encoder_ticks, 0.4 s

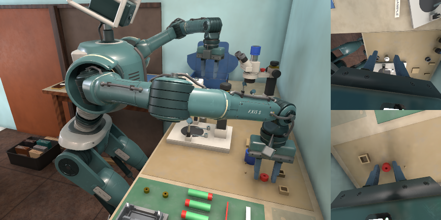R joints 102 41 -117 74 105 -75 -49, 557 -298 17, 0 0 -100, -98 22 0, 36. L joints 116 42 -96 106 112 -96 -54, 417 165 191, 0 0 -100, 88 -47 0, 46. Torso joints 264. Base. Camera 325 -852 472, -9 91 -41, 100 10 -1
3210,2515,716,2885,3240,1199,1489,36,3369,2531,952,3253,3320,958,1430,46,264,0,0,2048

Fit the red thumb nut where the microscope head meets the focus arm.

3207,2515,716,2884,3238,1201,1489,0,3369,2530,952,3252,3320,958,1430,46,264,0,0,2048
